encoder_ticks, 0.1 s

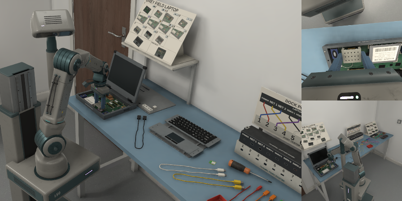R joints -71 11 34 112 -7 58 31, -24 411 52, 0 0 -100, -98 22 1, 52. Torso joints 310. Base. Camera 1124 -801 1013, -49 73 -48, 80 59 8
1237,2178,2435,3324,1965,2710,2405,52,310,0,0,2048

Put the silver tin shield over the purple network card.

1235,2190,2433,3327,1962,2702,2408,43,310,0,0,2048
